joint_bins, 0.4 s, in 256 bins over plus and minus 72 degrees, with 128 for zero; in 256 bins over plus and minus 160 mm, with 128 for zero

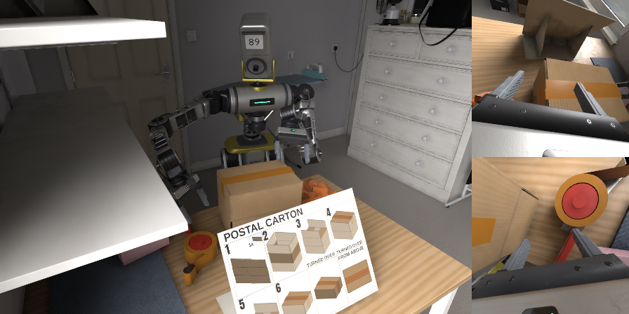R joints 75 55 -73 66 100 -79 -34, 544 -354 870, 13 36 -93, 67 -72 -18, 84. L joints 36 -2 -38 124 -4 -103 37, 476 12 997, 81 -20 -56, -13 -98 16, 100. Torso joints 355. Base. Camera 1409 -388 1495, -88 18 -44, 21 98 -2

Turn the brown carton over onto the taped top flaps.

121 128 137 124 144 125 89 218 121 146 164 125 192 134 87 232 128 128 128 128
